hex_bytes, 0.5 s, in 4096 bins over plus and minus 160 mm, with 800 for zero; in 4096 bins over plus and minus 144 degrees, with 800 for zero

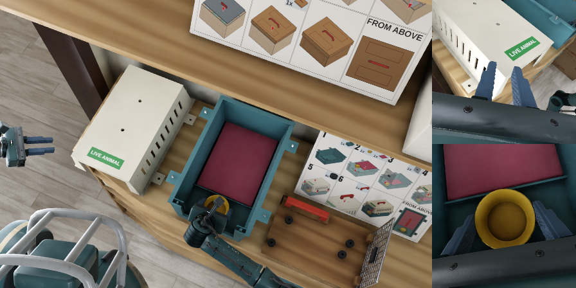R -1 1347 382, 26 77 58, 92 -1 -40, 82. L -509 1186 530, 85 46 26, 29 0 -96, 24. Base. Camera 2248, 0 91 41, 100 0 0

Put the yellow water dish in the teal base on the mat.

8078017F88008008001AD800800800800800800C8A800800800
